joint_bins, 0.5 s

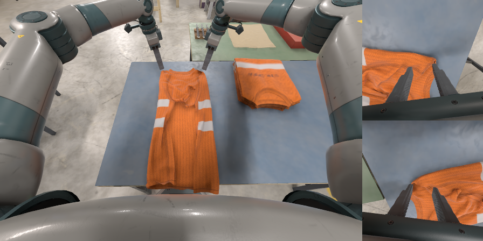R joints 98 20 -108 63 109 -73 -30, 773 -134 897, 4 14 -99, -93 36 1, 49. L joints 92 18 -95 59 99 -80 -33, 779 113 895, 3 -14 -99, 96 29 -1, 50. Torso joints 641. Base. Head 0 57. Camera 127 0 1352, 54 0 -84, 0 -100 0

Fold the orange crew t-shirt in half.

120 119 132 103 132 133 112 99 121 116 133 96 131 133 106 99 127 128 128 128 128 128
